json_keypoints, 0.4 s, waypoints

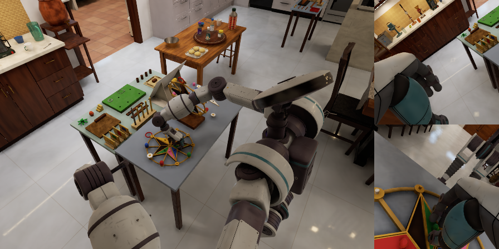R 644 -55 836, -2 1 -100, -99 -16 2, 17, tips 21 40 153, 34 77 154, 9 77 155. L 463 582 1335, 4 0 -100, -100 0 -4, 50, tips 21 -23 153, 34 -93 155, 9 -93 155. Base. Camera -61 690 2085, 44 -54 -71, -79 -62 -2
{"right": {"points": [646.1, -55.8, 956.1, 661.9, -52.1, 835.8, 625.8, -58.1, 836.4], "thumb": [21.2, 39.8, 153.3], "index": [33.8, 76.7, 154.5], "middle": [9.0, 76.8, 154.7]}, "left": {"points": [458.8, 582.0, 1454.6, 428.1, 582.4, 1333.5, 498.2, 582.4, 1336.0], "thumb": [21.1, -22.8, 153.1], "index": [33.8, -93.3, 154.7], "middle": [8.8, -93.3, 154.7]}, "base": [0.0, 0.0, 0.000]}

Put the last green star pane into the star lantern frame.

{"right": {"points": [636.2, -58.7, 984.7, 655.9, -53.7, 864.4, 612.8, -60.9, 865.0], "thumb": [21.2, 35.3, 153.4], "index": [33.8, 80.0, 154.5], "middle": [9.2, 79.8, 154.7]}, "left": {"points": [458.7, 582.0, 1454.9, 427.7, 582.4, 1333.7, 498.3, 582.4, 1336.2], "thumb": [21.3, -22.3, 153.0], "index": [33.7, -93.4, 154.7], "middle": [8.8, -93.4, 154.7]}, "base": [0.1, -0.2, 0.000]}
